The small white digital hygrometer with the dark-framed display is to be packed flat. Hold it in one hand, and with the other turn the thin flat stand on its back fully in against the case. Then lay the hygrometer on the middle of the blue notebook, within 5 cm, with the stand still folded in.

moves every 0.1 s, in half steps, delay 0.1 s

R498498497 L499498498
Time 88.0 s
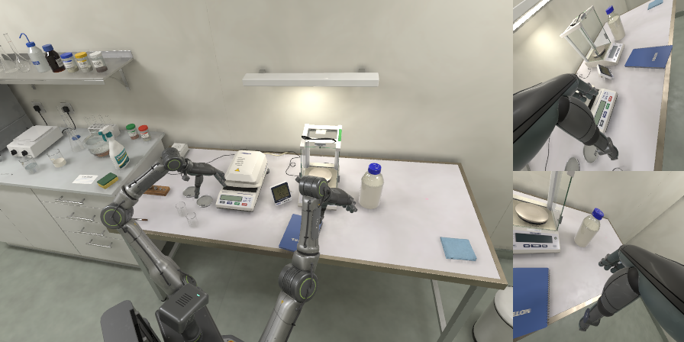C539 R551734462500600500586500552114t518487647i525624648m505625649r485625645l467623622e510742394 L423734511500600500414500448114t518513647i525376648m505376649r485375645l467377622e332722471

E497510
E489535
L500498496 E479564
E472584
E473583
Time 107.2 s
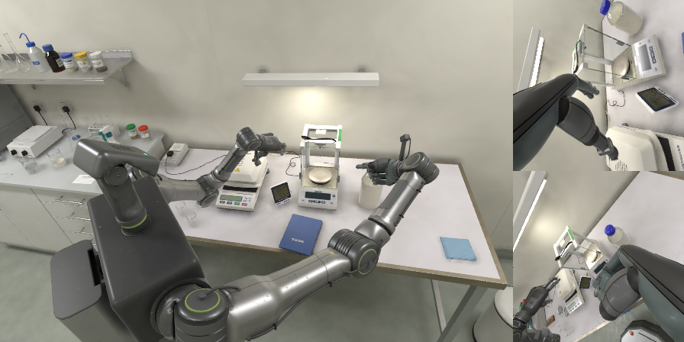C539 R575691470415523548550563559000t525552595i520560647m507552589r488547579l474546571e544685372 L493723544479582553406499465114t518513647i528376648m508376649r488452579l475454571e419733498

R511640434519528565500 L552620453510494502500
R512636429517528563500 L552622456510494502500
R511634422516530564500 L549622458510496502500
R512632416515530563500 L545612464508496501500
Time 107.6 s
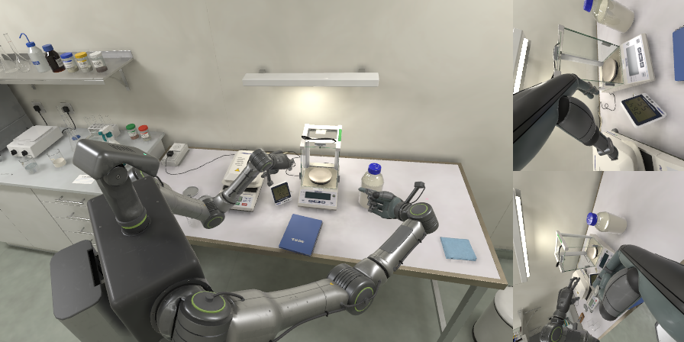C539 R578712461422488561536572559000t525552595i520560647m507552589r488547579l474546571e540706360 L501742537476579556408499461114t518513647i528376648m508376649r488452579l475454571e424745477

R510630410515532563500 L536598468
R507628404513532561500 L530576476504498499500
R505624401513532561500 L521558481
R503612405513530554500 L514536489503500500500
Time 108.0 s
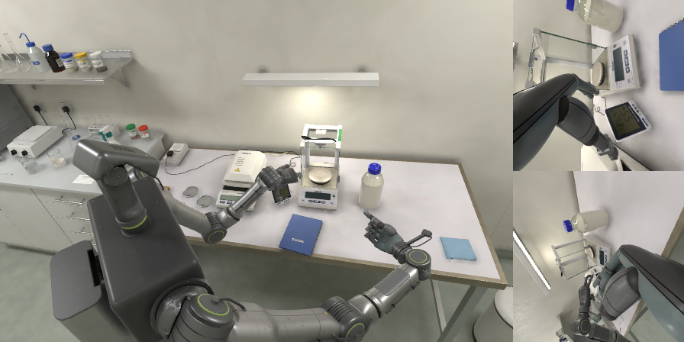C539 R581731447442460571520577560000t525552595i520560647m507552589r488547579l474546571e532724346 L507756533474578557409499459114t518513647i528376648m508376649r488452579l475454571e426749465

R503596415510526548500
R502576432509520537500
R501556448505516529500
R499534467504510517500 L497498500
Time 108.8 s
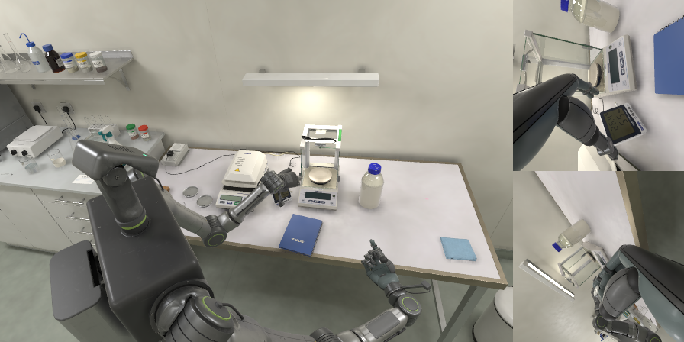C539 R583747433467443575508578562000t525552595i520560647m507552589r488547579l474546571e524736335 L508759532474577558408499460114t518513647i528376648m508376649r488452579l475454571e426750463

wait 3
R496494498 L497498503
R493494498
hold
hold
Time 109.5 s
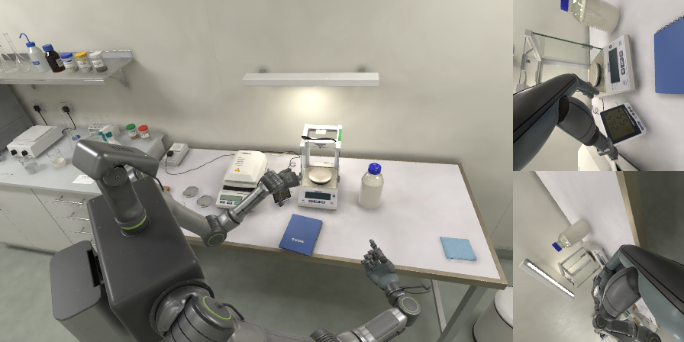C539 R583746433467443575509578562000t525552595i520560647m507552589r488547579l474546571e523736335 L508759533474577558409499460114t518513647i528376648m508376649r488452579l475454571e426750464

hold
hold
L495508507
L493522513
L487540526500498497500
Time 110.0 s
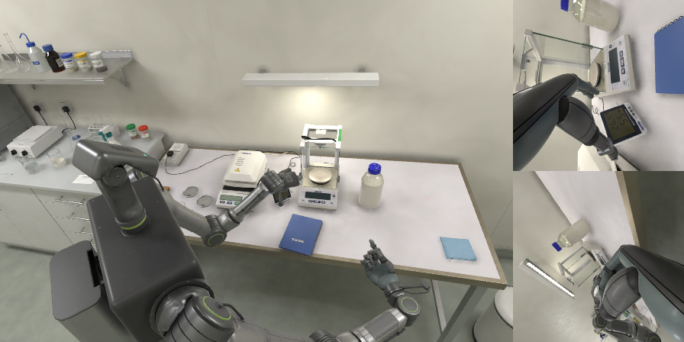C539 R582746433467443575508578562000t525552595i520560647m507552589r488547579l474546571e523737335 L507760533474577558409499460114t518513647i528376648m508376649r488452579l475454571e425750464

L485554535
L481560541500498497500
L480562542
L482552535
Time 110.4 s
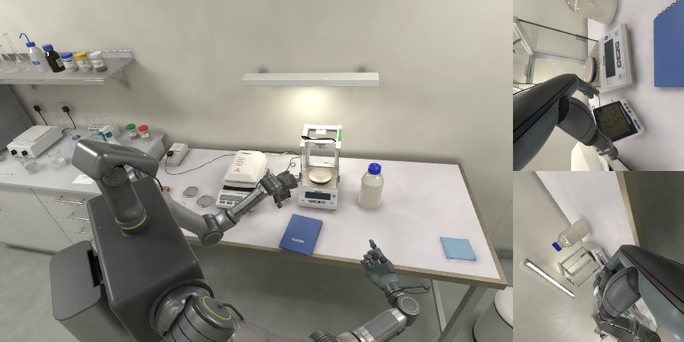C539 R582746433467443575508578562000t525552595i520560647m507552589r488547579l474546571e523737335 L505769539474578557409500458114t518513647i528376648m508376649r488452579l475454571e421751467

L484542531
L486532524
L488528520500500500500
L490518513
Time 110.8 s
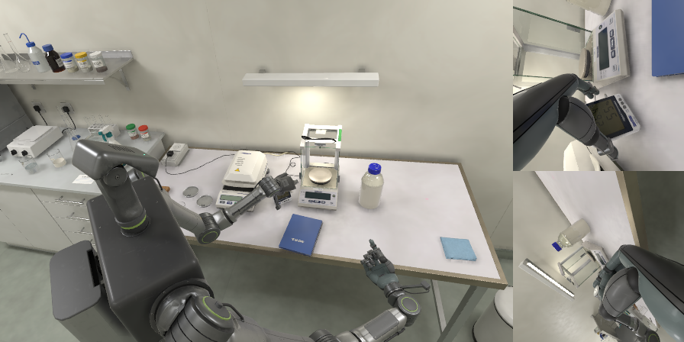C539 R582746433467443575508578562000t525552595i520560647m507552589r488547579l474546571e523737335 L503775544474578557409500459114t518513647i528376648m508376649r488452579l475454571e418751469

hold
hold
Lt500498501i500504501m500502500
Lt500495501i500508501m500505500
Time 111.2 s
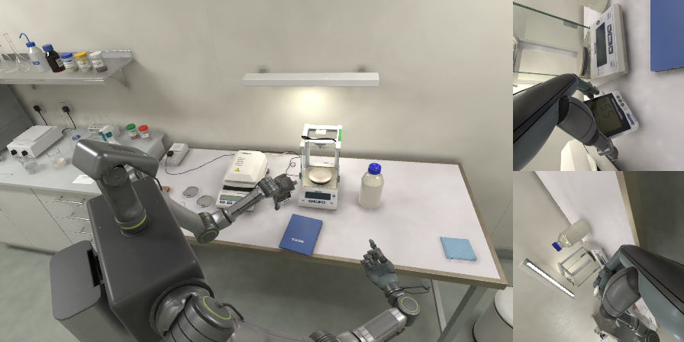C539 R582746433467443575508578562000t525552595i520560647m507552589r488547579l474546571e523737335 L502777545474578557409500458114t518513647i528377649m508376649r488452579l475454571e417751470

Lt500492501i500510500m500508500
Lt500490501i500510500m500510500
Lt500490500i500510500m500511500
Lt500497501i500499500m500511500
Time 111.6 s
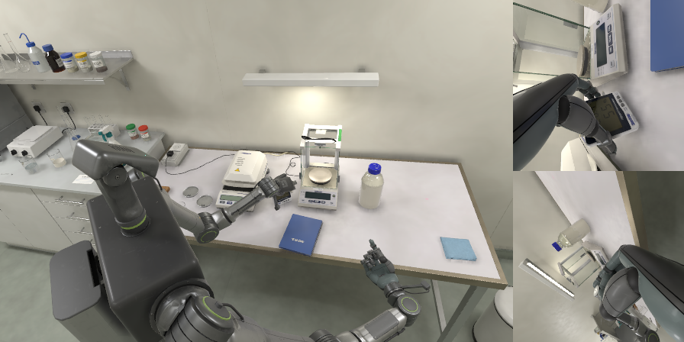C539 R582746433467443575508578562000t525552595i520560647m507552589r488547579l474546571e523737335 L502777545474578557409500458099t518505649i528388649m508387649r488452579l475454571e417751470

Lt500498501i500504501m500502500l500499499
Lt499482503i499512501m500508500r500499497l501499497
Lt500462503i499520501m500514499r500500496
Lt501458501i499520500m499517498l501499497
